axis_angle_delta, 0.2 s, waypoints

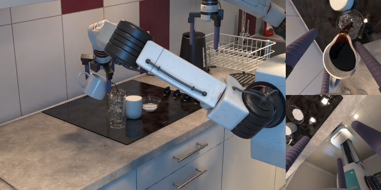R 536 -254 1206, 0 0 -100, 0 -100 0, 116. L 766 118 1099, 40 -37 -84, -81 29 -51, 101. Camera -484 1308 1655, 62 -71 -34, -75 -66 -1

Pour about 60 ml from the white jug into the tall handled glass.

right position: -0.1 0.0 0.0; rotation: -0.10 -0.99 -0.01 0.1
left position: 0.0 0.0 0.2; rotation: 0.93 -0.36 0.02 1.3; gripper: 8.9
